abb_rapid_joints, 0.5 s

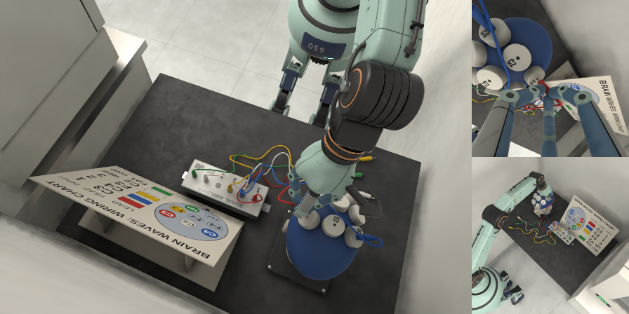R joints -10 42 54 -13 58 81, 711 82 298, 36 -11 -93, 36 -90 25, 6, tips 0 -18 147, 7 1 144, -8 1 144. Torso joints 287. Base. Camera 897 37 839, -39 -17 -91, -39 92 -1
MoveAbsJ [-10.0,41.9,53.9,-12.8,57.8,80.5], vmax, fine, tool0;
g_MoveTo 5.8;
Set_thumb [0.0,-17.7,146.6];
Set_index [7.1,1.3,143.6];
Set_middle [-7.8,0.8,143.8];
Set_torso [286.7];
Set_base [0.0,0.0,0.0];

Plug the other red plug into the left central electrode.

MoveAbsJ [-10.5,42.2,54.2,-13.1,57.4,81.2], vmax, fine, tool0;
g_MoveTo 3.2;
Set_thumb [0.0,-18.1,146.8];
Set_index [-5.4,-1.0,136.2];
Set_middle [5.3,-1.0,136.6];
